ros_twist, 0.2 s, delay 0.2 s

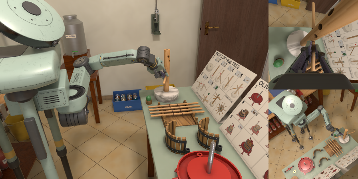R 764 243 176, 64 33 -69, 75 -43 50, 11. Base. Camera 302 -783 648, 22 86 -45, 96 -28 -5

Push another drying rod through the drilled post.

twist: {linear: {x: 0.000, y: 0.000, z: 0.000}, angular: {x: 0.00, y: 0.00, z: 0.00}}
gripper: {position: 0.026}
cmd_vel: {linear: {x: 0.000, y: 0.000}, angular: {z: 0.00}}
